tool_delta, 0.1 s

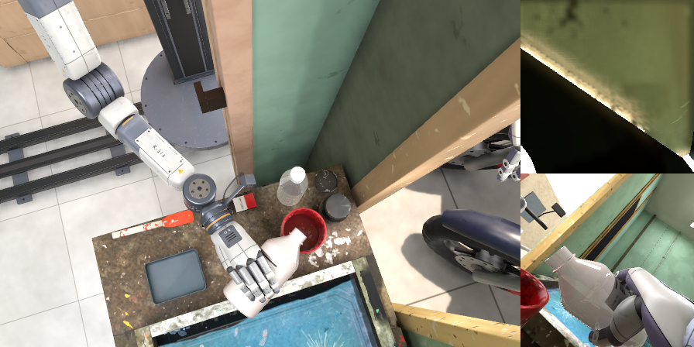R 20 933 -5, 43 58 -70, 37 -81 -44, 74, tips 15 0 124, 20 89 125, 4 90 126, -13 92 122, -27 88 109. L 389 683 215, 0 100 0, -30 0 96, 96, tips 15 12 123, 21 -106 124, 4 -106 125, -13 -107 122, -28 -104 102. Camera 1092, 1 97 23, 100 -1 0

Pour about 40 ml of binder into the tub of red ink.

R501505496498496494485t501528499i500487500m500493499r500496500l500499500 L500501500
